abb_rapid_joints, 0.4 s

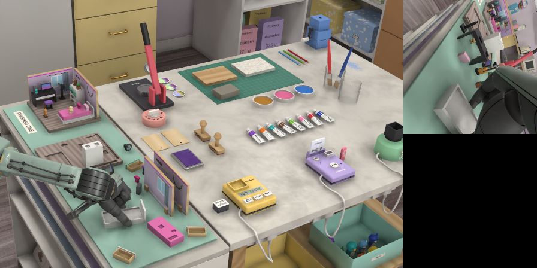R joints 32 11 74 47 -84 -136, 567 -117 791, 51 -1 -86, 2 100 0, 33, tips 19 19 149, 19 91 150, 8 53 88, -13 48 78. Torso joints 741. Camera 251 -1519 1951, 30 79 -53, 95 -32 5
MoveAbsJ [31.7,11.2,74.0,46.7,-84.4,-135.5], vmax, fine, tool0;
g_MoveTo 33.4;
Set_thumb [19.4,19.4,148.6];
Set_index [19.4,91.1,150.1];
Set_middle [7.9,52.7,87.9];
Set_ring [-13.2,48.1,78.0];
Set_torso [741.1];

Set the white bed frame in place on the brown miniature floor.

MoveAbsJ [31.7,11.1,75.0,46.6,-85.0,-134.9], vmax, fine, tool0;
g_MoveTo 17.7;
Set_thumb [20.4,28.4,147.6];
Set_index [20.4,83.1,149.1];
Set_middle [7.9,52.8,82.1];
Set_ring [-13.2,48.1,72.2];
